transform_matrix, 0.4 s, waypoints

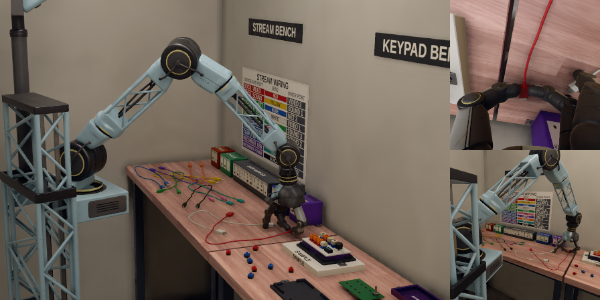R 603 -462 15, 11 2 -99, 3 100 3, 12, tips 0 -20 158, 30 100 173, 0 15 160, -30 95 176. Base. Camera -902 -2157 818, 57 79 -23, 81 -59 1
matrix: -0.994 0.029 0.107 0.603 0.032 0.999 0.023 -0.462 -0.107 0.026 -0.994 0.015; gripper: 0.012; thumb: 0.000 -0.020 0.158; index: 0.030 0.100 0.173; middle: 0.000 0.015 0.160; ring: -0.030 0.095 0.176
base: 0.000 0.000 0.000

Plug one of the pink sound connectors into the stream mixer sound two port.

matrix: -0.993 0.030 0.113 0.603 0.030 1.000 -0.004 -0.460 -0.113 0.000 -0.994 0.012; gripper: 0.016; thumb: 0.000 -0.023 0.158; index: 0.030 0.096 0.176; middle: 0.000 0.017 0.160
